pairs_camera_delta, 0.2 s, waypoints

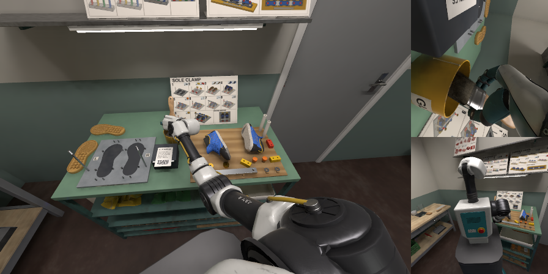R -187 -79 856, -8 -28 96, -100 4 -7, 45, tips 15 16 124, 24 76 125, 7 76 126, -10 43 56, -22 41 51. Base. Head -30 45. Camera 670, 0 -70 -71

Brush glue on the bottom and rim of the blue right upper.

position x=+0 y=+16 z=+12 rotation rx=+0.4 ry=+0.0 rz=+0.0 grip=-15 thumb thumb_x=+2 thumb_y=+31 thumb_z=-8 index index_x=-2 index_y=-16 index_z=-4 middle middle_x=-1 middle_y=-16 middle_z=-5 ring ring_x=+0 ring_y=+0 ring_z=+0 little little_x=+0 little_y=+0 little_z=+0 | base forward=+0 left=+0 turn_left=+0.0 | head pan=+0.1 tilt=+0.0
